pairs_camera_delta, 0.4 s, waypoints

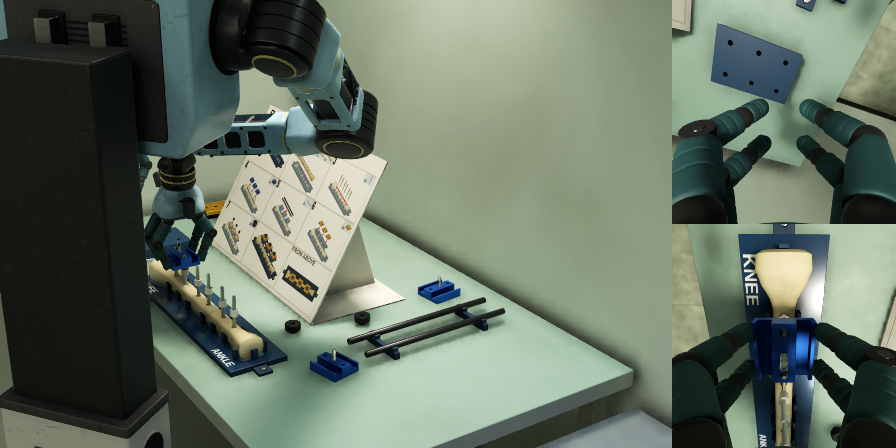R -273 52 1777, -5 89 45, 84 -20 50, 47, tips 19 -31 131, 19 32 131, -19 32 131, -19 -32 131. L -407 -70 1940, 1 93 37, -64 29 -71, 24, tips 19 20 131, 19 -20 131, -19 -19 131, -19 20 131. Base. Camera 795, 0 -93 -37

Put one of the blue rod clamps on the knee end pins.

R: position x=-1 y=+5 z=+1 rotation rx=+0.1 ry=+0.0 rz=+0.0 grip=-16 thumb thumb_x=+0 thumb_y=+8 thumb_z=-1 index index_x=+0 index_y=-13 index_z=-3 middle middle_x=+0 middle_y=-12 middle_z=-2 ring ring_x=+0 ring_y=+11 ring_z=-2 | L: position x=+0 y=+0 z=+0 grip=+1 thumb thumb_x=+0 thumb_y=+0 thumb_z=+0 index index_x=+0 index_y=+0 index_z=+0 middle middle_x=+0 middle_y=+0 middle_z=+0 ring ring_x=+0 ring_y=+0 ring_z=+0
